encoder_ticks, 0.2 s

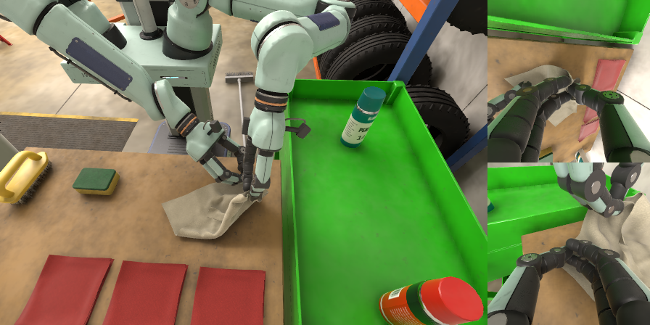R joints -29 75 19 95 12 -28 51, 527 397 829, 35 74 -57, 91 -42 0, 0, tips 0 -4 174, 15 4 177, -15 4 176. L joints 79 77 98 112 109 -94 68, 603 428 901, 42 -12 -90, 90 16 41, 0, tips 0 10 176, 15 -7 178, -15 -6 178. Torso joints 498. Camera 872 433 1345, -60 -6 -80, -8 100 -2
1720,2899,2262,3130,2182,1732,2630,0,0,-4,174,15,4,177,-15,4,176,2944,2922,3167,3321,3292,978,2818,0,0,10,176,15,-7,178,-15,-6,178,498

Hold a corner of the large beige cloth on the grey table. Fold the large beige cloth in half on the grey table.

1719,2902,2261,3128,2182,1736,2630,0,0,19,160,15,-15,166,-15,-15,167,2944,2922,3168,3320,3293,977,2817,0,0,-18,160,15,14,166,-15,16,166,497
